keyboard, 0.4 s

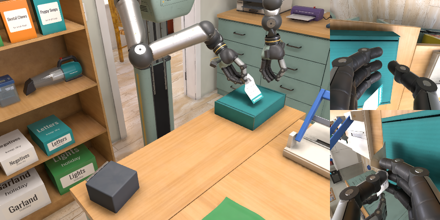R 289 544 1094, 52 64 -56, -44 77 47, 0, tips 0 -5 144, 23 1 145, 0 8 147, -23 3 145. L 431 563 1128, 13 98 -14, 65 -19 -73, 8, tips 0 14 145, 23 -13 146, 0 -12 146, -23 -12 146. Base. Camera 706, -4 52 85, 100 7 0

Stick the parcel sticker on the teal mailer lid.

R> d22 f8 w18 L> d1 r1 s3 i1 x1
